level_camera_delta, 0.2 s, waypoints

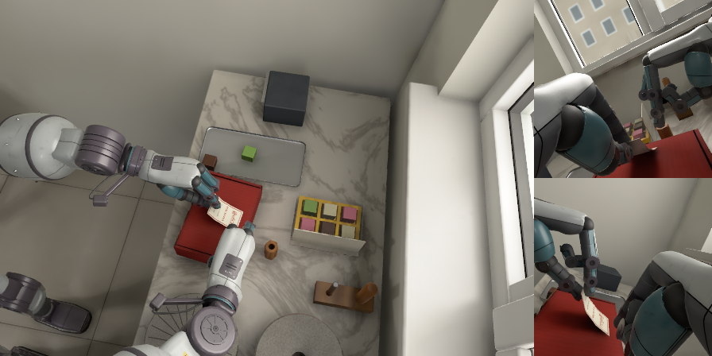R -27 886 312, 3 82 56, 43 -52 74, 0, tips 30 55 100, 26 61 154, 9 55 93. L -78 876 387, 58 80 -17, -81 59 1, 0, tips 21 -49 152, 25 -65 155, 9 -55 79. Base. Camera 1792, 4 89 46, 100 -5 0

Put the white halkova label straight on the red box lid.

R500500500t500500500i500499499m500500500 L492515503500500500500t502491497i502511496m500499499 B500500500
